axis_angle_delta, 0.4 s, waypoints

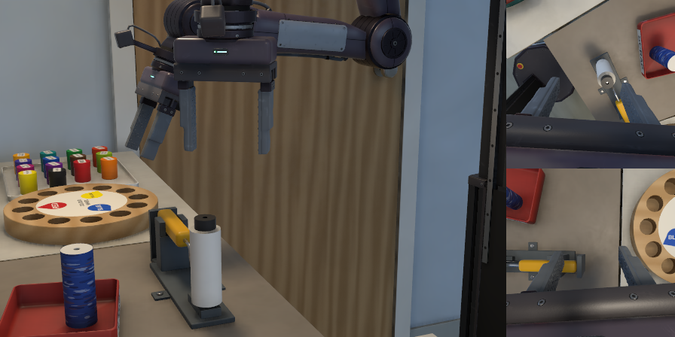R 474 -264 183, 42 -4 -91, -9 -100 0, 70. L 495 43 248, 1 0 -100, 73 -68 1, 78. Base. Camera 913 781 428, -51 -83 -24, -85 53 -1

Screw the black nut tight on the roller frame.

right position: 0.0 -0.1 0.0; rotation: 0.98 0.14 -0.10 0.1
left position: 0.1 0.2 0.3; rotation: 0.22 0.35 0.91 1.3; gripper: 8.1
base: 0.0 0.0 0.0
